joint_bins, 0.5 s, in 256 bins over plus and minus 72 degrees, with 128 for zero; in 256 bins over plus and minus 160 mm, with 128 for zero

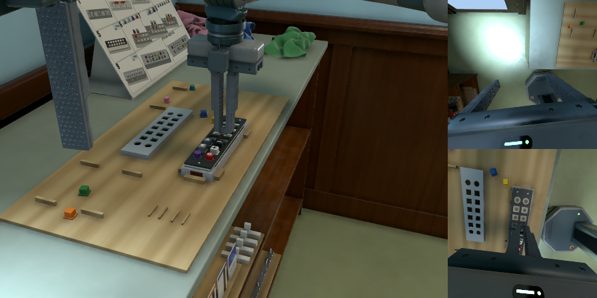R joints 84 54 -84 123 -93 93 -12, 502 -269 69, 0 0 -100, -99 16 0, 12. L joints 112 48 -88 108 -70 103 -117, 540 260 283, 0 0 -100, 0 -100 0, 128. Torso joints 606. Base. Camera 358 489 459, 16 -85 -50, -98 -19 1

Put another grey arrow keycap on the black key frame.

127 128 127 128 127 128 127 14 128 128 128 128 128 128 128 255 128 128 128 128
